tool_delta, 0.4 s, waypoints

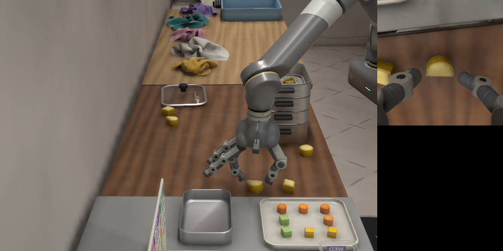R 161 741 1416, -2 99 11, -98 -4 20, 51, tips 0 -39 176, 30 124 158, 0 36 178, -30 124 157. Base. Camera 788, -1 39 92, 100 2 0

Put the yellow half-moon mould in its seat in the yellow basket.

R501499514500500500486t500509500i500501499m500494500r500501500
